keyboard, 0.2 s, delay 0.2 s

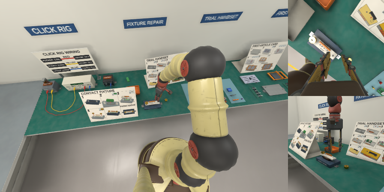R 135 834 465, 0 100 0, 61 0 79, 41. Base. Camera 939, 0 87 50, 100 0 0

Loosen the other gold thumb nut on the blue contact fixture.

> a34 s10 e8 z3
